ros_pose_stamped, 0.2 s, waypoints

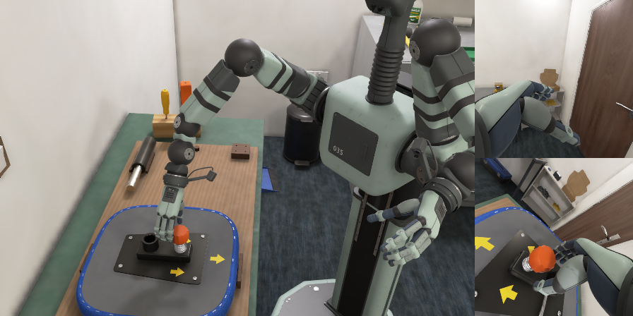R 561 -180 162, 2 0 -100, 79 61 2, 58, tips 13 5 105, 18 77 105, 3 75 105, -11 75 102. L 433 310 469, 75 -47 -47, -61 -76 -23, 81, tips 13 10 103, 18 -89 104, 3 -89 105, -11 -90 102. Base. Camera 944 594 992, -49 -65 -58, -81 59 2
right_pose: {position: {x: 0.5605, y: -0.1796, z: 0.1617}, orientation: {x: 0.441, y: 0.897, z: 0.004, w: 0.010}}
right_gripper: {position: 0.0584}
right_thumb: {thumb_x: 0.0129, thumb_y: 0.0047, thumb_z: 0.1048}
right_index: {index_x: 0.0178, index_y: 0.0766, index_z: 0.1052}
right_middle: {middle_x: 0.0035, middle_y: 0.0747, middle_z: 0.1054}
right_ring: {ring_x: -0.0106, ring_y: 0.0748, ring_z: 0.1022}
left_pose: {position: {x: 0.4334, y: 0.3098, z: 0.4691}, orientation: {x: 0.787, y: -0.342, z: 0.507, w: 0.075}}
left_gripper: {position: 0.0806}
left_thumb: {thumb_x: 0.0126, thumb_y: 0.0103, thumb_z: 0.1033}
left_index: {index_x: 0.0178, index_y: -0.0890, index_z: 0.1043}
left_middle: {middle_x: 0.0033, middle_y: -0.0895, middle_z: 0.1053}
left_ring: {ring_x: -0.0106, ring_y: -0.0901, ring_z: 0.1021}
base: {forward: 0.0000, left: 0.0000, turn_left: 0.000}

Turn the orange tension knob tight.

right_pose: {position: {x: 0.5748, y: -0.1568, z: 0.1629}, orientation: {x: 0.442, y: 0.897, z: 0.004, w: 0.010}}
right_gripper: {position: 0.0464}
right_thumb: {thumb_x: 0.0129, thumb_y: 0.0048, thumb_z: 0.1049}
right_index: {index_x: 0.0180, index_y: 0.0738, index_z: 0.1060}
right_middle: {middle_x: 0.0032, middle_y: 0.0736, middle_z: 0.1053}
right_ring: {ring_x: -0.0103, ring_y: 0.0745, ring_z: 0.1023}
left_pose: {position: {x: 0.4335, y: 0.3098, z: 0.4691}, orientation: {x: 0.787, y: -0.341, z: 0.508, w: 0.075}}
base: {forward: -0.0001, left: -0.0001, turn_left: 0.000}
